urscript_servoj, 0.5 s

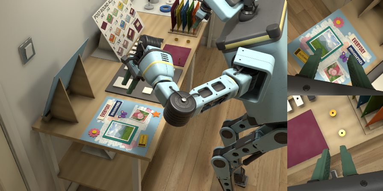R joints 84 81 -50 138 72 -89 -117, 413 -360 145, 36 -6 -93, -16 -99 0, 20. L joints 122 64 -77 117 70 -105 -89, 509 381 230, 35 32 -88, 69 -72 1, 50. Torso joints 389. Base. Camera 25 1365 1144, 29 -69 -66, -93 -38 -1
servoj([1.4747, 1.4197, -0.8694, 2.4038, 1.2629, -1.5474, -2.0430]) # right
rq_move(208) # right
servoj([2.1249, 1.1190, -1.3447, 2.0419, 1.2188, -1.8317, -1.5601]) # left
rq_move(139) # left
set_torso([0.389])
set_base([0.000, 0.000, 0.0000])

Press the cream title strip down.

servoj([1.4774, 1.4190, -0.8674, 2.4040, 1.2649, -1.5502, -2.0431]) # right
servoj([2.1337, 1.1207, -1.3495, 2.0436, 1.2205, -1.8339, -1.5683]) # left
